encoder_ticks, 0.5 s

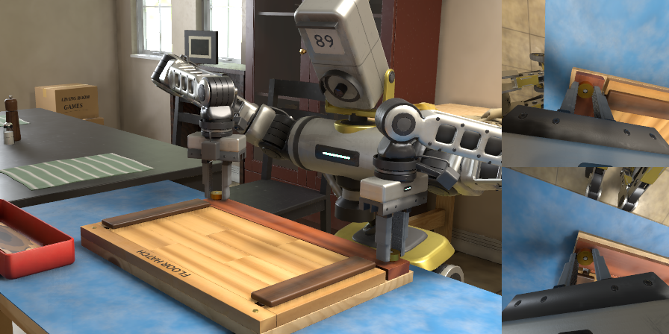R joints 130 40 -106 117 -58 86 46, 342 -129 913, 0 0 -100, -44 90 0, 27. L joints 125 68 -103 111 -71 104 -51, 372 314 914, 0 0 -100, 100 -7 0, 27. Torso joints 225. Base. Camera 1230 859 1287, -69 -69 -23, -71 71 1
3526,2502,845,3385,1384,3031,2571,27,3466,2826,881,3310,1241,3231,1471,27,225,0,0,2048

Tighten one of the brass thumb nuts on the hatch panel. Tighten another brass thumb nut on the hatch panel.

3629,2467,725,3383,1444,2961,3248,0,3410,2829,948,3309,1227,3251,752,0,225,0,0,2048
